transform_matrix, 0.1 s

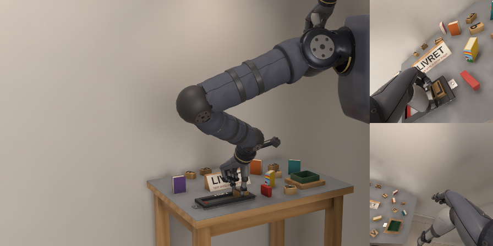R 437 58 1302, 0 0 -100, 100 0 0, 96, tips 15 -12 123, 21 106 124, 4 106 125, -13 107 122, -28 104 102. L 344 350 832, 0 0 -100, -96 -29 0, 21, tips 15 -22 124, 15 -71 125, 6 -45 63, -10 -43 56, -22 -42 51. Camera -1010 715 1340, 97 -14 -20, -15 -99 -3
right matrix: 0.000 1.000 0.000 0.437 1.000 0.000 0.000 0.058 0.000 0.000 -1.000 1.302; gripper: 0.096; thumb: 0.015 -0.012 0.123; index: 0.021 0.106 0.124; middle: 0.004 0.106 0.125; ring: -0.013 0.107 0.122; little: -0.028 0.104 0.102
left matrix: 0.294 -0.956 0.004 0.344 -0.956 -0.294 -0.004 0.350 0.005 -0.002 -1.000 0.832; gripper: 0.021; thumb: 0.015 -0.022 0.124; index: 0.015 -0.071 0.125; middle: 0.006 -0.045 0.063; ring: -0.010 -0.043 0.056; little: -0.022 -0.042 0.051

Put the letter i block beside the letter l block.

left matrix: 0.295 -0.956 0.005 0.345 -0.956 -0.295 -0.004 0.348 0.005 -0.004 -1.000 0.831; gripper: 0.006; thumb: 0.016 -0.038 0.121; index: 0.017 -0.054 0.121; ring: -0.011 -0.042 0.057; little: -0.021 -0.042 0.051
